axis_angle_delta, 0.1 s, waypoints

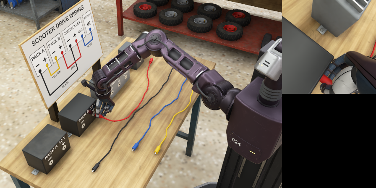R 299 -583 42, 56 11 -82, -80 -20 -57, 12, tips 13 28 103, 19 52 104, 4 52 104, -9 36 47, -18 35 43. Base. Camera 847 237 1072, -51 -52 -68, -71 70 0

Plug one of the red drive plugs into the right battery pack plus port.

position: 0.0 -0.1 0.0; rotation: -0.73 -0.32 -0.60 0.2; gripper: 0.0; thumb: 0.1 0.7 -0.2; index: 0.0 -0.2 -0.1; middle: 0.0 -0.5 -0.2; ring: 0.0 -0.1 0.1; little: 0.1 -0.1 0.1
base: 0.0 0.0 0.0
